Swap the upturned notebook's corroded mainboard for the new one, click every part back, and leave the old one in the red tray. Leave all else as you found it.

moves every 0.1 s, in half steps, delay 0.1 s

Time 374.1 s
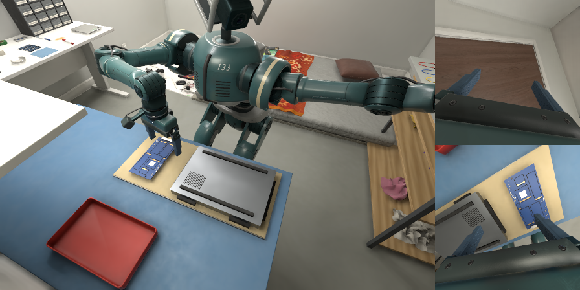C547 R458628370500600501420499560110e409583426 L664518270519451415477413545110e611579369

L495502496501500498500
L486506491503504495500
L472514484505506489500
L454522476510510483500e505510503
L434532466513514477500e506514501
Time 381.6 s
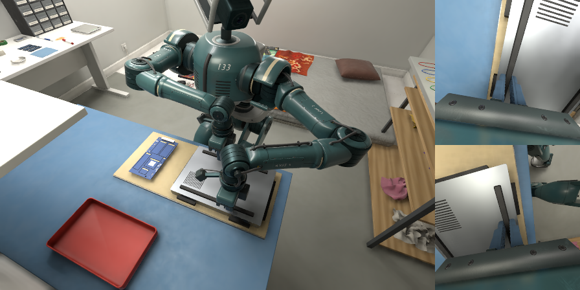C547 R504651377500600500539500592011e437586410 L510650329501600500541500591012e584599343

R497488496 L498488495
R497486496 L498484495
R497490496 L499490497
R500496500
L500498500
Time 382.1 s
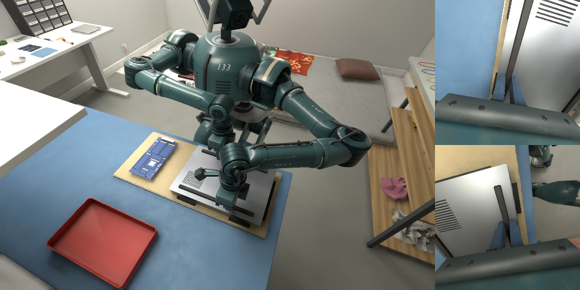C547 R504648376500600500539500592011e437585410 L509647328500600500540500591012e583598343

hold
hold
L500500500500500500519
hold
hold
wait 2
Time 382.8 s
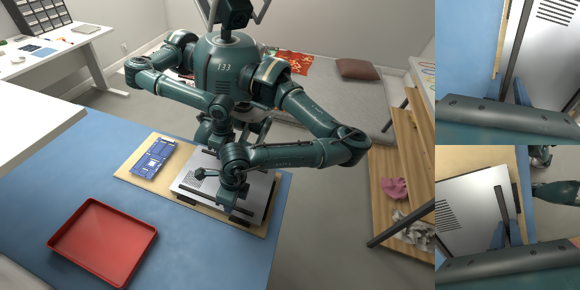C547 R504649376500600501539499592011e437585410 L509647328500600500541500591031e583598343

hold
R492492503 L500496500
R480482508 L500492500
R457478519 L500486500
R432482530 L500484500
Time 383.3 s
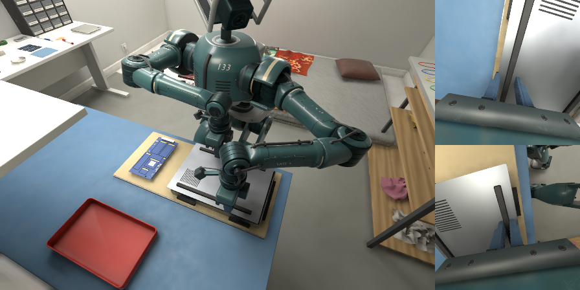C547 R499646378500600501539499592011e433583412 L509646328501600500541500591031e583598343

R413488538 L499480502
R405494541 L499474502
R401498544 L504468506
R400500545 L507466512e509486504
R400500545 L515468525e516486508
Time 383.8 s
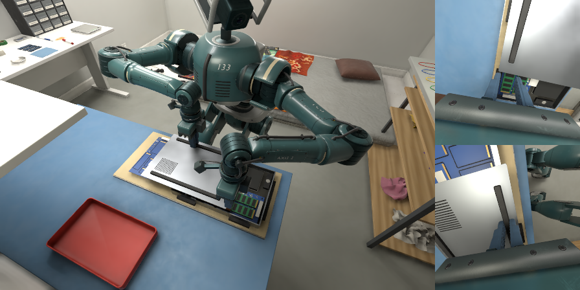C547 R477644388500600500539500592011e414582422 L510639329500600500541500591031e583597343

R400500545 L522478537e527490513
R400500545 L526488543
R400500545 L527496542
R399498544 L523504535
R401498544e454504600 L517508528
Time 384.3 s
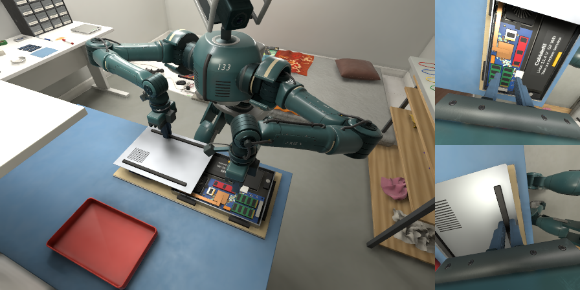C547 R450645400501600501539499592011e393583445 L516635339501600499541501591031e589594346

R400500545e460506605 L512510521502500501500
R400500545e469510605 L507510512
R401500544 L502508505
R400498545
R400498545 L500500500
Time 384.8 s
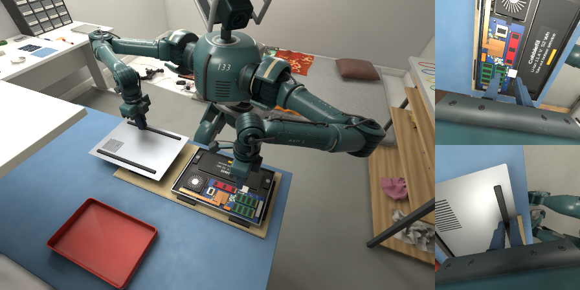C547 R423645412501600501539499592011e383586473 L518638343500600500541500591031e593595349

R400498545
R401498544
R401498544
R403502544
R403508544e513510562
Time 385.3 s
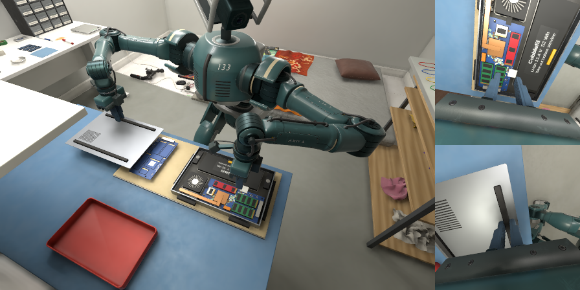C547 R396645425501600501539499592011e383591496 L519638343500600500541500591031e593595349

R412522540e511510545
R426540533e509514536
R449552522e506514520
R475550510e502510505
R493536501
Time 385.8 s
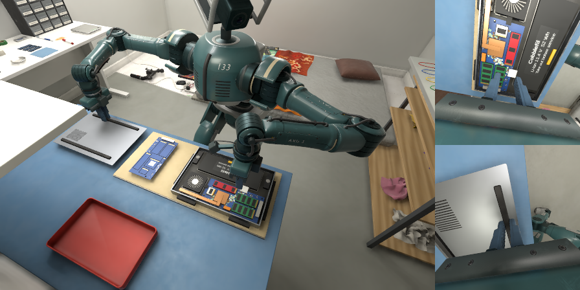C547 R377654433501600501539499592011e386595507 L519638343500600500541500591031e593595349

R501524498497500501500
R501512498
R500506500
hold
hold
R500502500502500501519
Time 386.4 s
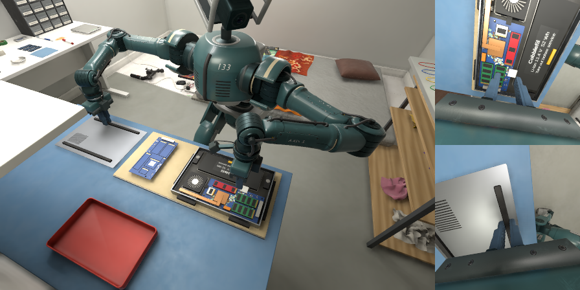C547 R377659433500600499539501592011e386596508 L519638343500600500541500591031e593595349

R500500500
R502498501
hold
hold
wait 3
R500488500 L498502504500500500540
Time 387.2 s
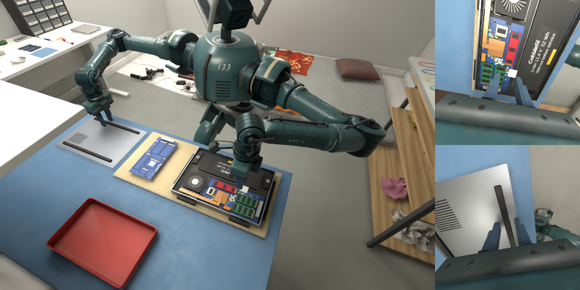C547 R377658433500600500539500592030e386596508 L519638343500600500541500591031e593595349

R501476498500498500500 L497504510500500500540
R504462495496488498500 L496506513500500500540
R514452489495478497470 L495508515500500500540
R538450472493466497500 L495508520
R562458454491458496500 L493510523
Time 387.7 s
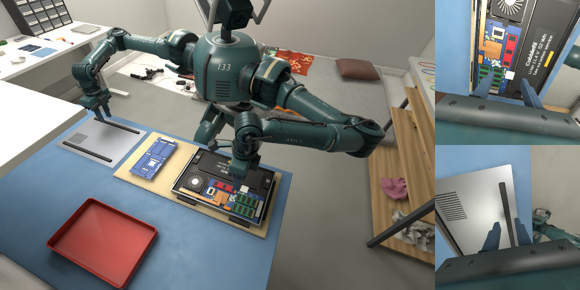C547 R379651432501600498531502595028e386595508 L518639345500600500541500591061e592596348

R576474443491456496500 L491512527
R584490441491458496500e489486450 L491512529
R585498439491460496500e489484444 L490514531
R586498437490462497500 L491516533
R588500438490462497500 L491516533
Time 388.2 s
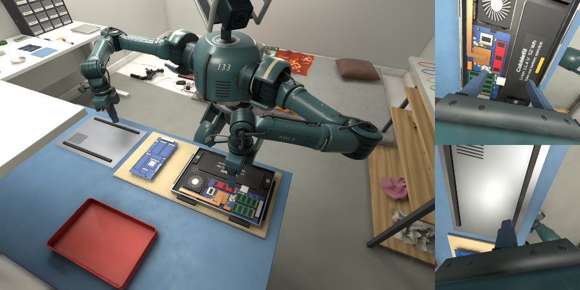C547 R398645418507599491493509599000e383591497 L516642353500600500541500591083e590596347

R588500438491462496500 L490514531
R585500439491462496500 L491514529
R585500439491462496500 L491514527
R585498439491462496500e507492421 L493514523
R587500440491462496500 L494512517
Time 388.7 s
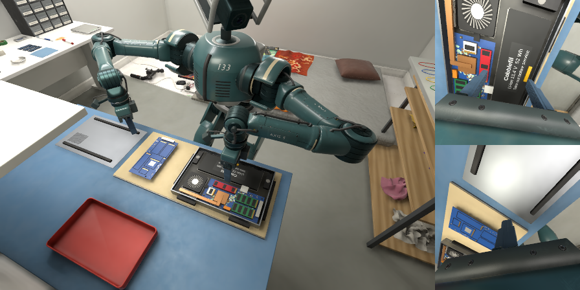C547 R422645401514598487459518589000e382590477 L513646361500600500541500591083e587597345

R587500440491462496500 L496510513
R584498441489462495500 L497510512501500498500
R585498439489462495500 L497510507
R586500441491462496500 L499508502
R586500441490462497500e538504421 L500504500
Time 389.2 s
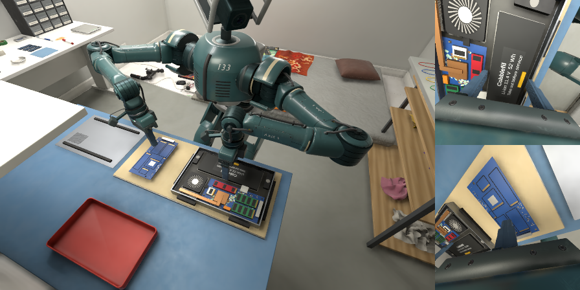C547 R445644385523596485431527567000e388591454 L512649365501600500541500591083e584598343

R583504442488462497500e543506425
R576514448491464496500
R563522457493472497500
R537526474496486498500
R518528486
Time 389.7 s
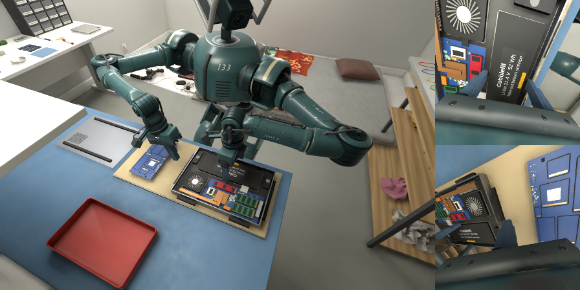C547 R466647370531594487414534539000e399594434 L512649365501600500541500591083e584598344

R504518495498500499500
hold
hold
R500500500
R501502498
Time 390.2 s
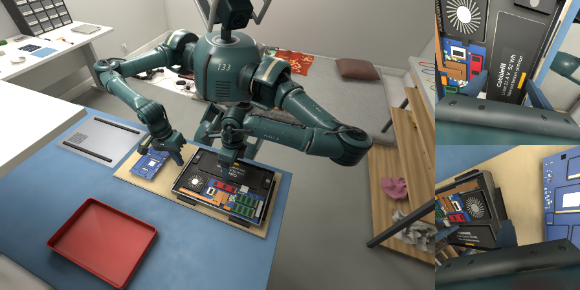C547 R469651369532594487414535537000e401597432 L512649365501600500541500591083e584598344

R504510497 L500504500
R506516496 L500506500499500502500
R511514496 L501512498
R514508494 L502516501
R516504494 L502514501
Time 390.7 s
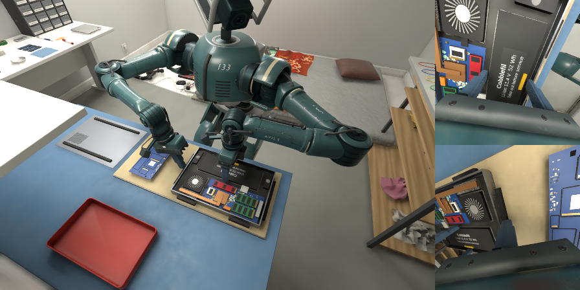C547 R471654368532594487414535537000e402598431 L512651364500600500541500591083e585599344

R516502494 L500510500
R516502494500498500500
hold
L501502498
hold
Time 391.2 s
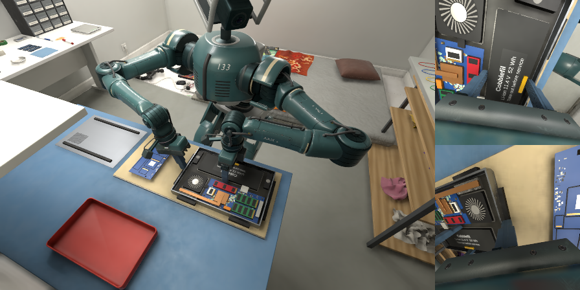C547 R471654367530594487413533537000e404598429 L512653365500600500541500591083e585600344

L501500498500500500460
L503500499500500500460
L502500501500500500460
L501500498498500499490
L501500498498500499490
L500494496500500500490
L498488495
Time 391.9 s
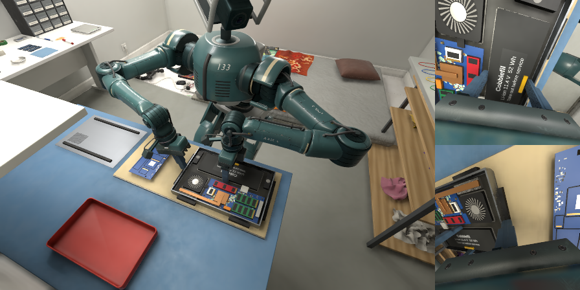C547 R471654367530594487413533537000e404597429 L512653365500600500541500591080e585600344

L498482495
L500484496
L501490498
hold
L501498498
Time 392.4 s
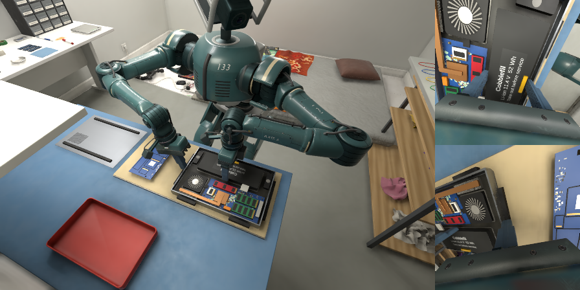C547 R471654367530594488413533537000e404597429 L512650364500600500541500591080e584599344

hold
L501496498
L500484496
L499474488
L499472462
L498476435e511488505
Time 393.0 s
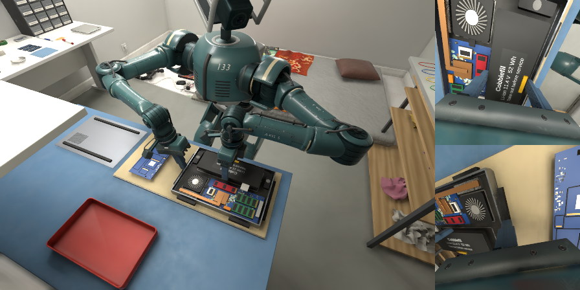C547 R471654367530594488413533537000e404597429 L511646362501600500541500591080e584598344

L498486412e509490504
L495492400497500501500
L496498398
L497500396
L496500398
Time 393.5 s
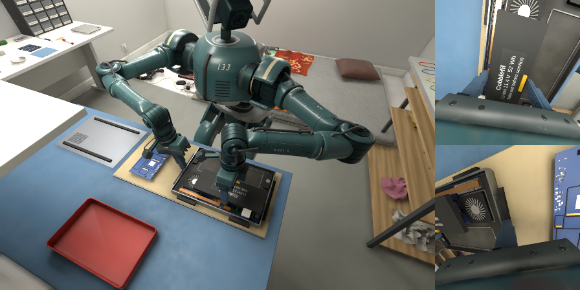C547 R471654367530594487413533537000e404597429 L510643337500600499541500591080e585597344

L495500395
L495504395
L496510398
L496528412497500501500e467504491
L497548428e472506489
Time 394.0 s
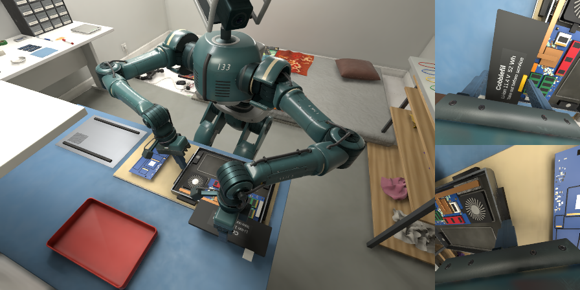C547 R471654367530594487413533537000e404597429 L508645310500600500541500591080e578598341

L499554455
L501548480
L501536494
L499522497
L500510500
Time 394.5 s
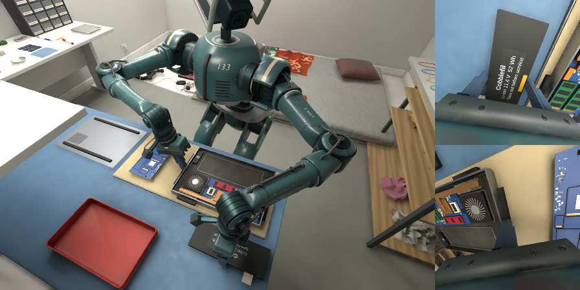C547 R471654367530594487413533537000e404597429 L507657302500600499541501591080e574600340

hold
hold
L500506500498500499510
L500504500498500499509
hold
hold
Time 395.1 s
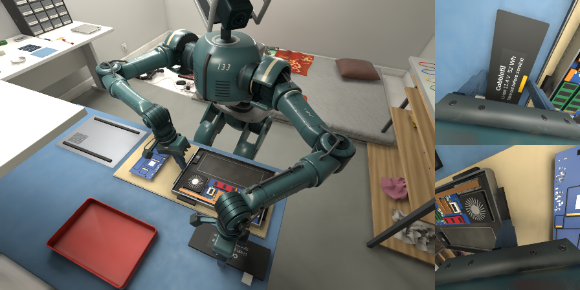C547 R471654367530594487413533537000e404597429 L507657302500600499541501591089e573601339

hold
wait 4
L503502499
hold
hold
hold
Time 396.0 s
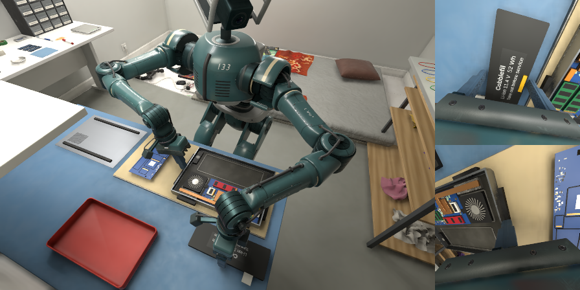C547 R471654367530594487413533537000e404597429 L507657302500600499541501591089e574601339

L501490498
L501480498
L500470500501490503500
L500466504501478503460
L498462517500462500460
L497466530500450500460
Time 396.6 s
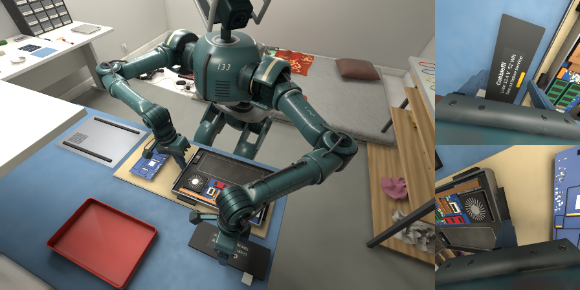C547 R471654367530594488413533537000e404597429 L507651302499600499534501594088e574599340

L496476536502442501460
L496486536502440501460
L495492538502440501460e509492504
L495496542500440500500
L495498547500440500500
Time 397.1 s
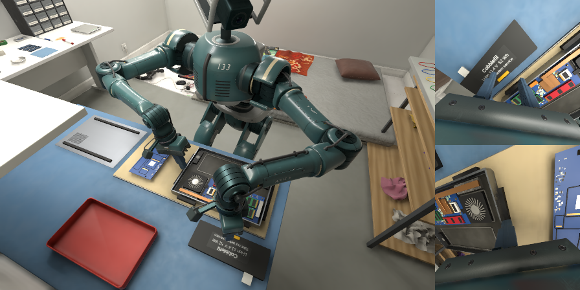C547 R471654367530594488413533537000e404597429 L506645312500600499482501598043e576597340

L495500553501440503500
L495502553501440503500
L495504551502440501500
L494504544502440501500
Re502504496 L495504542502440501500e502494501
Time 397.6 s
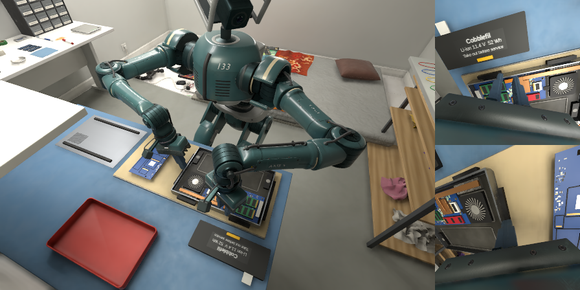C547 R471654367530594488413533537000e404597429 L505645326500600498433502574021e579597341

L495506538502450501500
L496508536502460501500
L499516530502478501500
L499520521
L499514511
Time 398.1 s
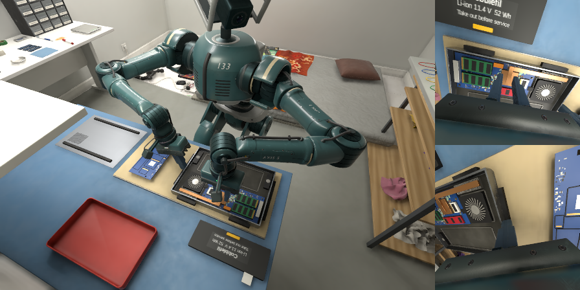C547 R471654367530594488413533537000e404597429 L504647336501600499409501541021e579597341

hold
hold
L500508500
L499516502
L501518503
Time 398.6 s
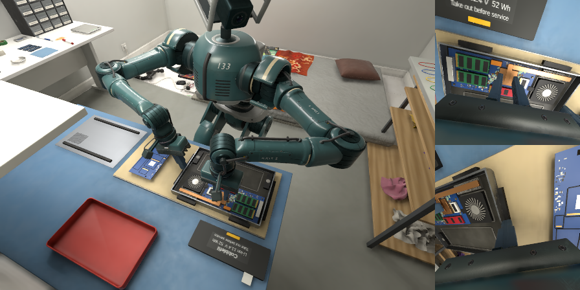C547 R471654367530594488413533537000e404597429 L503649338500600500409501541021e579598341

L502516501
L501510498502500501500
hold
hold
L501502498500500500479
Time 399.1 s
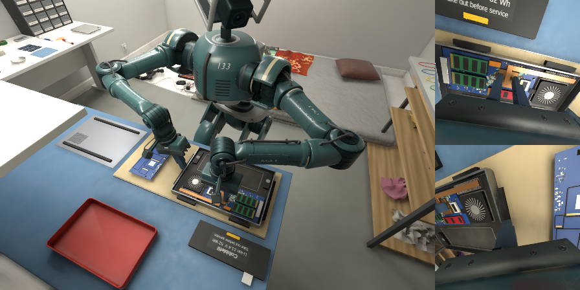C547 R471654367530594488413533537000e404597429 L503652338500600501409500541021e579599341

hold
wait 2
L501502498
L504496497
L509490495
L509482495
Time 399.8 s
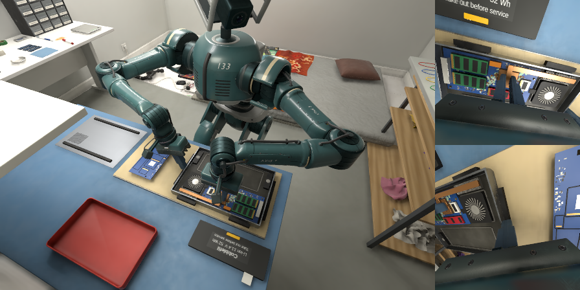C547 R471654367530594488413533537000e404597429 L503652338500600501409500541009e579599341

L506480496
hold
hold
hold
L497486496
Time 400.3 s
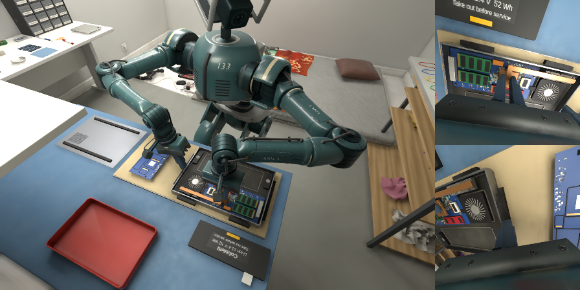C547 R471654367530594488413533537000e404597429 L504649337501600500409500541009e580598342

L487474494
L464474483501500503500
L440480469
Re502504496 L421492457500500504500e425492480
L413504454500500504500e417496482
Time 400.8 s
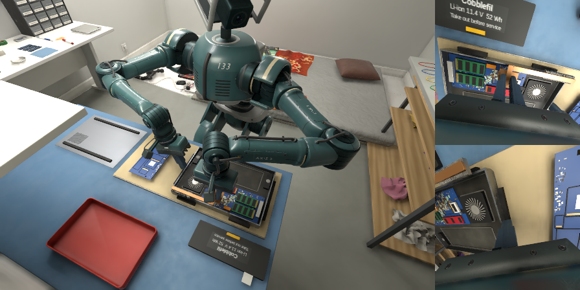C547 R471654367530595488413533537000e404597429 L497644334500600501409499541009e572597339

L421528457500500504500e424506488
L435550464
L461556479
L485554490
L498538495
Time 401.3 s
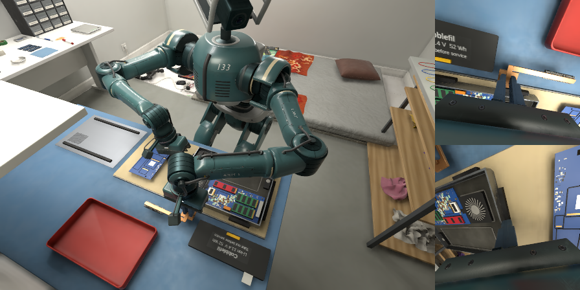C547 R471654367530594487413533537000e404597429 L478652325498600502409497541009e554599336

L501524498
L502512501
hold
hold
L503502499500500500511
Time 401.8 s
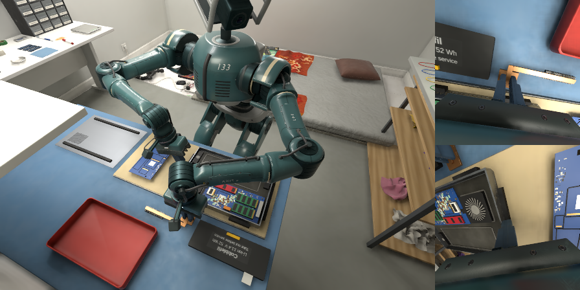C547 R471654367530594487413533537000e404597429 L477658324497600502409497541009e554602336

hold
hold
hold
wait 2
L500490500
L500480500502500501500
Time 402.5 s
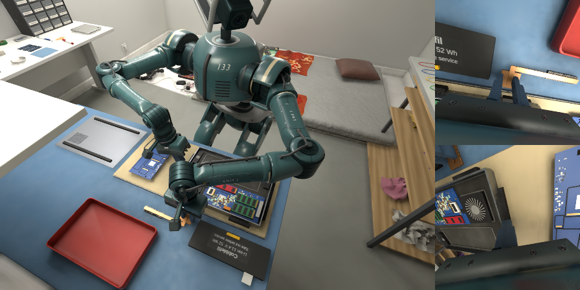C547 R471654367530594487413533537000e404597429 L478657324497600502409497541020e554602336

L502464501505500498500
L512456503512500494508
L538452509523500489500
L567458512533500483500
L589474514536500482500
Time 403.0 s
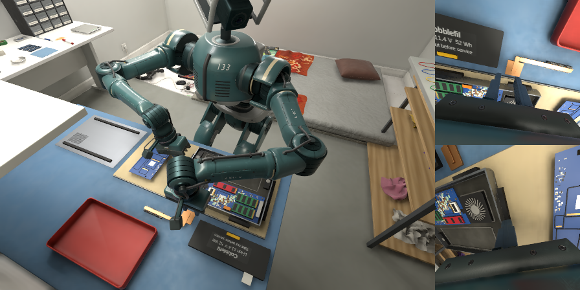C547 R471654367530594487413533537000e404597429 L483647326503599514409497541028e554599336

L597490516536500482500e543498503
L593502514533502483500e540498504
Re502504496 L579510511529502485500e533492505
L554518508518500491500e526498506
L528520502e516504503
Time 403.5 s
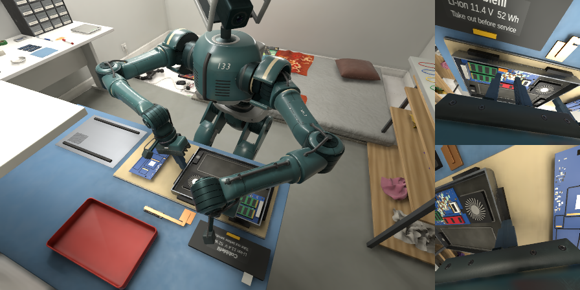C547 R471654367530594488413533537000e404597429 L506646329518589541409500541028e564597337

L511516501e504504502
hold
hold
hold
L501504498
L502508496
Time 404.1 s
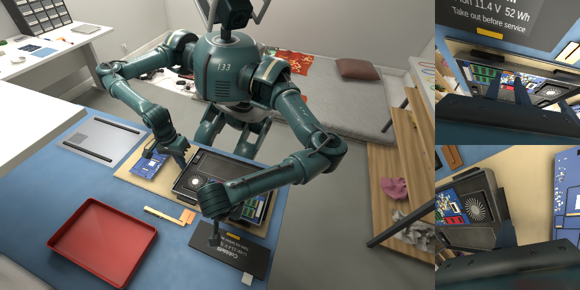C547 R471654367530594487413533537000e404598429 L508648330519589542409500541028e567598338

L503512499
L503514499
L501512498
L501510498
L501508498500502500500
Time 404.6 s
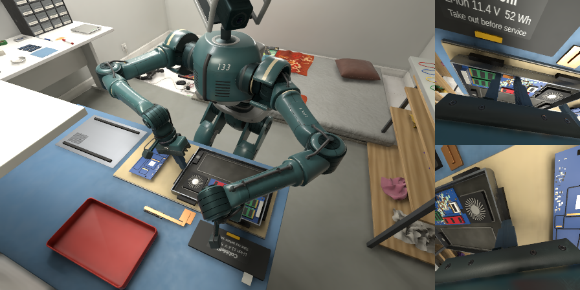C547 R471654367530594488413533537000e404598429 L508651329519589542409500541028e567599338

hold
hold
hold
L502502501500500500472
hold
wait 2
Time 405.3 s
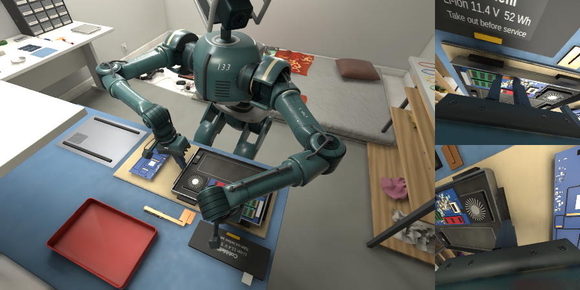C547 R471654367530594487413533537000e404598429 L508651329519589541409500542022e566599338

L501500498
L503496499
L503492499
L503490499
L503492499
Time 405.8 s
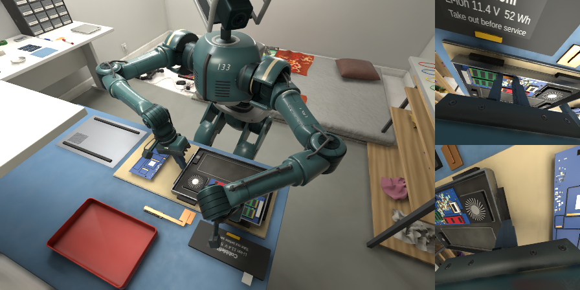C547 R471654367530594487413533537000e404598429 L508650329519589541409500542021e567599338

L501496498
hold
hold
hold
L509492513
L521482530
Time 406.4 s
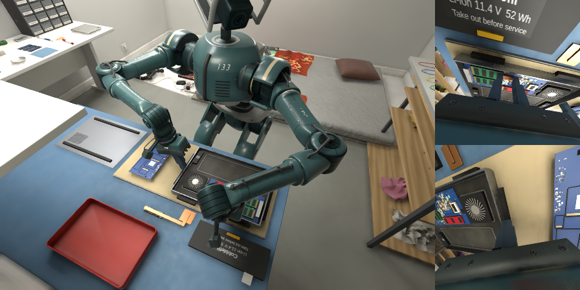C547 R471654367530594487413533537000e404598429 L508649329519589541409500542021e567598338

L540482550
L553490570
L562498583
L565502587504500500500
L564506584
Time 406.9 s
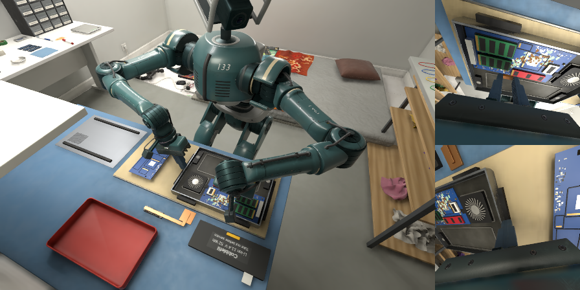C547 R471654367530594488413533537000e404598429 L519646344519589540409501542021e582598342

L561510580
L547520563
L531528542
L517528519
L506522505
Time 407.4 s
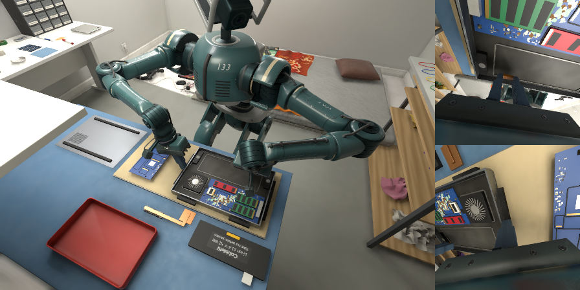C547 R471654367530594488413533537000e404598429 L533649362519589542409500542021e597599351

hold
L501504498
hold
hold
L501502498500500500510
L501502498500500500507
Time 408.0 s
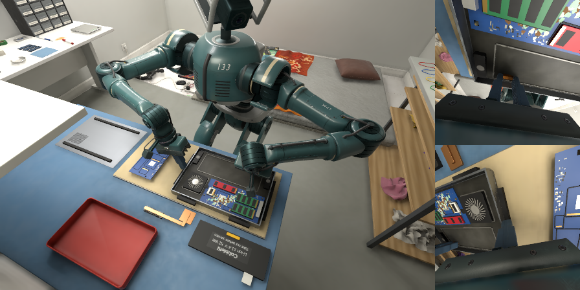C547 R471654367530594488413533537000e404598429 L533652363520589542409500542021e598600352

hold
hold
hold
hold
L500490500
L499478497499500502540
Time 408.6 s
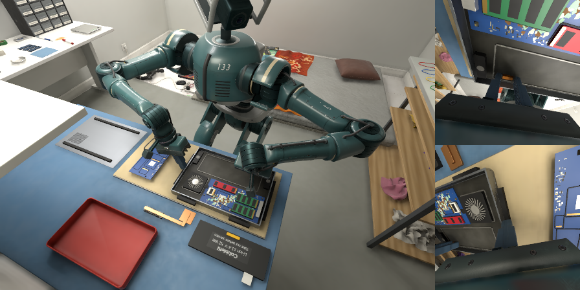C547 R471654367530594488413533537000e404598429 L533652363520589542409500542028e598600352

L495474482496500503540
Re502504496 L490476462491500505540e492486494
L477486433478500509500
L466494408466500515500
L462500395464500516500
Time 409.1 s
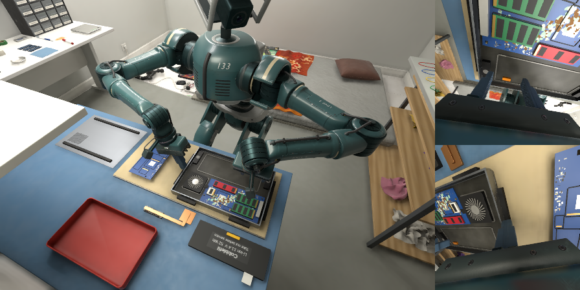C547 R471654367530594487413533537000e404597429 L529646352515594531409500542065e596598351

L463502393466500515500
L464506399466500515500
L468508409469500514500
L478512434480500508500
Re502504496 L487514458491500505500e488496492
